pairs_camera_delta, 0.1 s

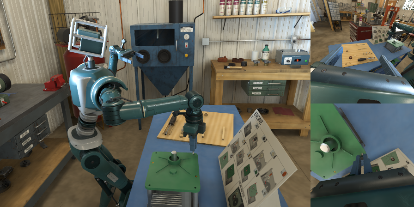R 157 179 955, 5 93 37, 46 -36 82, 9. L -126 -299 1554, 79 41 -46, -61 42 -67, 110. Base. Camera 682, -4 -93 -37

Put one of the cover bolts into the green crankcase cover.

R: position x=+1 y=+5 z=+3 grip=-8 | L: position x=+0 y=+0 z=+0 | base forward=+0 left=+0 turn_left=+0.0
